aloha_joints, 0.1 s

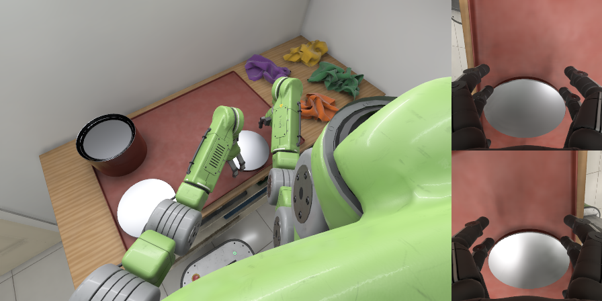R joints 36 -7 46 66 132 132 -77, 419 -445 50, 0 1 -100, -99 14 0, 108, tips 18 -62 147, 18 62 146, -18 62 147, -18 -62 147. L joints -52 27 20 50 138 121 24, 409 -224 52, 0 1 -100, 98 22 0, 108, tips 18 62 147, 18 -62 147, -18 -62 147, -18 62 147. Torso joints 801. Base. Head -30 60. Camera 91 -36 780, 43 -25 -87, -50 -87 0
[-0.912, 0.476, 0.353, 0.873, 2.415, 2.105, 0.415, 0.86, 0.018, 0.062, 0.147, 0.018, -0.062, 0.147, -0.018, -0.062, 0.147, -0.018, 0.062, 0.147, 0.633, -0.123, 0.802, 1.143, 2.304, 2.303, -1.339, 0.86, 0.018, -0.062, 0.147, 0.018, 0.062, 0.146, -0.018, 0.062, 0.147, -0.018, -0.062, 0.147, 0.801, 0.000, 0.000, 0.000, -0.523, 1.048]

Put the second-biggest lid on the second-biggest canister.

[-0.911, 0.473, 0.355, 0.875, 2.416, 2.105, 0.413, 0.86, 0.018, 0.062, 0.147, 0.018, -0.062, 0.147, -0.018, -0.062, 0.147, -0.018, 0.062, 0.147, 0.631, -0.124, 0.802, 1.145, 2.302, 2.302, -1.337, 0.86, 0.018, -0.063, 0.146, 0.018, 0.062, 0.146, -0.018, 0.063, 0.147, -0.018, -0.062, 0.147, 0.801, 0.000, 0.000, 0.000, -0.523, 1.048]
